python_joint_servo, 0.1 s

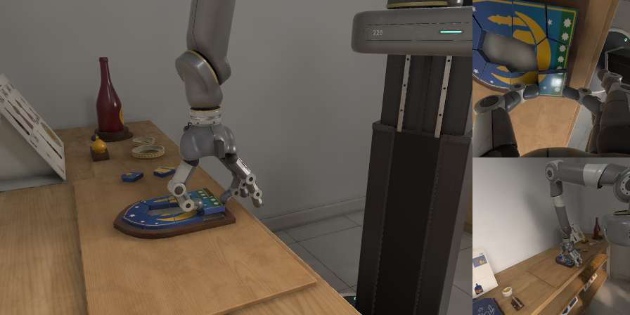R joints 16 60 -22 116 64 23 99, 404 -253 45, -2 1 -100, -94 34 2, 38, tips 0 -32 158, 30 94 176, 0 30 160, -30 95 176. Torso joints 902. Camera 904 282 387, -70 -64 -31, -68 74 -1
arm.servo_j([0.272, 1.048, -0.379, 2.027, 1.114, 0.401, 1.721])
arm.gripper.move(0.038)
arm.move_thumb(0.000, -0.032, 0.158)
arm.move_index(0.030, 0.094, 0.176)
arm.move_middle(0.000, 0.030, 0.160)
arm.move_ring(-0.030, 0.095, 0.176)
torso.move(0.902)

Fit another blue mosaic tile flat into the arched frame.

arm.servo_j([0.274, 1.049, -0.380, 2.024, 1.108, 0.409, 1.723])
arm.gripper.move(0.024)
arm.move_thumb(0.000, -0.026, 0.156)
arm.move_middle(0.000, 0.021, 0.157)
